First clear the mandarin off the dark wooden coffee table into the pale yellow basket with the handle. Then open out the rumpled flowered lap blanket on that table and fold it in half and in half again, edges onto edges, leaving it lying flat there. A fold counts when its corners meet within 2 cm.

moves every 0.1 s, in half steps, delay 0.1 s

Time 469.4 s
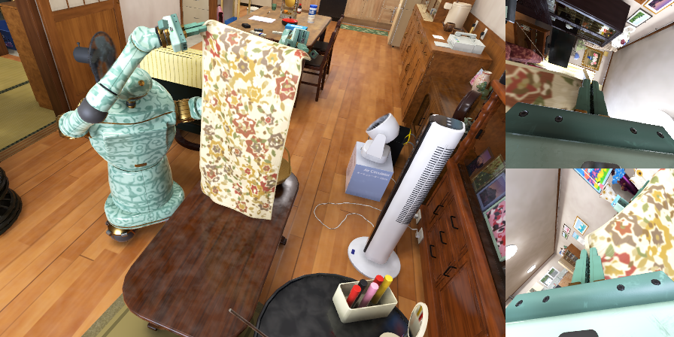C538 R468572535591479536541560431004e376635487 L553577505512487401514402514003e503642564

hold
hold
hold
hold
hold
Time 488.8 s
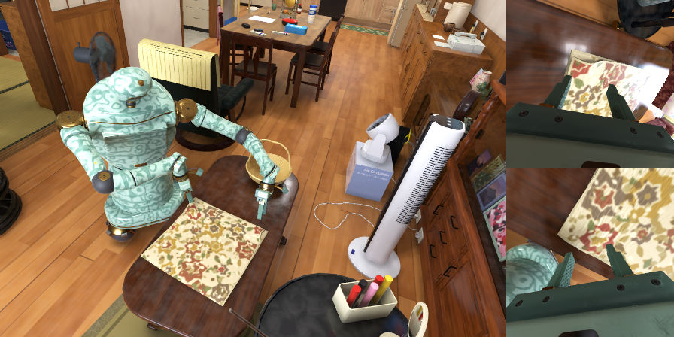C538 R449761516521598505539497408056e377706474 L535760492493590457472457414062e509710581

R471500442494484503500 L497508497511468506500
R469498443494484503500 L497510497511466506500
R469498443494484503500 L497508497511466506500
R472498443494482503500 L499508499511466506500
R472498443494482503500 L499508499511466506500
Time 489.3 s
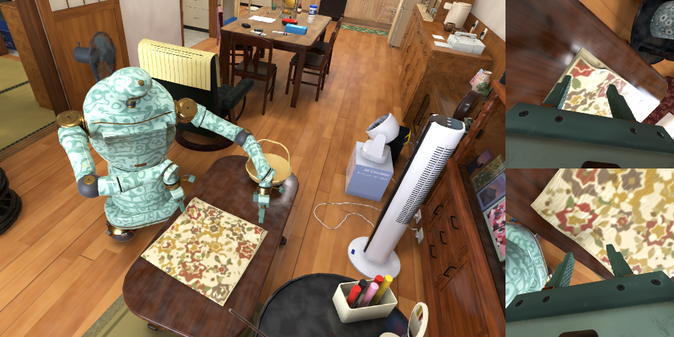C538 R441761500518598503553493415056e367705466 L535763491499594466503466406062e509710578

R471498442494484503500 L497508497511466506500
R471500442494484503500 L496508499511468506500
R472500443496484501500 L494508497511468506500
R472498443494484503500e463506486 L494508497511466506500
R471498445494484503500e466504488 L497508497511466506500
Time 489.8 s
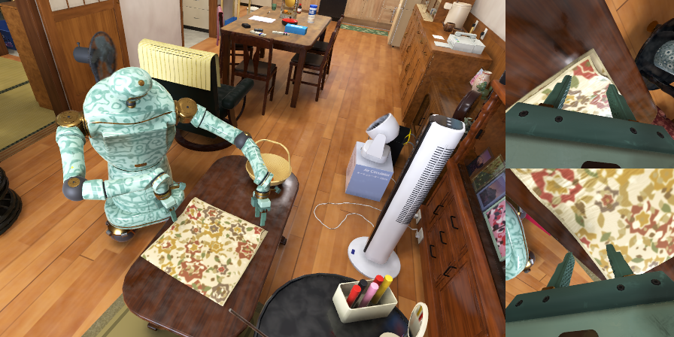C538 R434761483516599501566491425056e357704460 L534766490503597476535477409062e508711572

R471498442494482503500 L496508499511466506500
R471498442494482503500 L496508499511468506500
R471498442494484503500 L496508499511468506500
R471498442494484503500 L496508499511466506500
R471498442494484503500 L494508497511466506500
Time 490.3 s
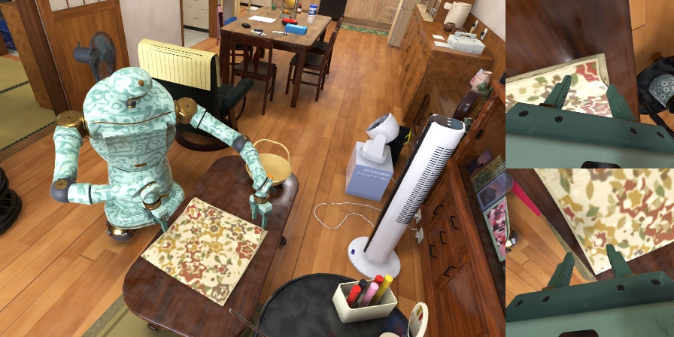C538 R426761467513599499577489438056e348704457 L533768490503599488563489423062e507711565

R472498443494484503500 L496506499511466506500
R472498443494484503500 L493508499511466506500
R471498445494484503500 L494508497510468507500
R472498446494484500500 L496508499510470507500
R478498455496486501500 L496504499508474503500
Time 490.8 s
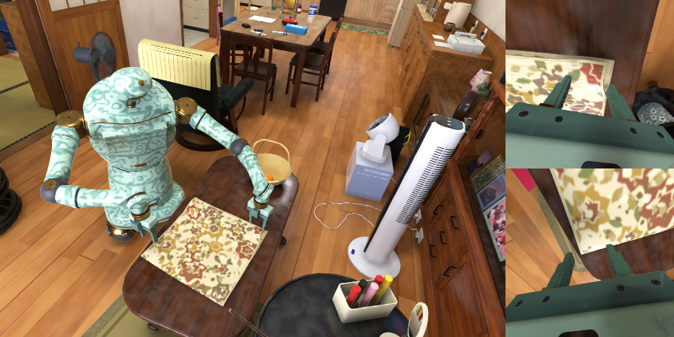C538 R419761451511599496587488451056e340703455 L532771489498600498584501446062e505711557

R482498465496490501500 L496504499507480501500
R490498482 L497502500504490501500
hold
hold
hold
L504514499
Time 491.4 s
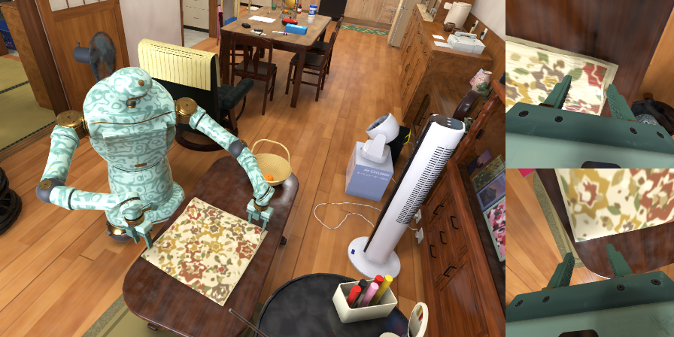C538 R416761445511599495589487457056e337703455 L532772489496600502590504457062e503711553

L509530497
L510540496
L509540497
L504532499
L501520499
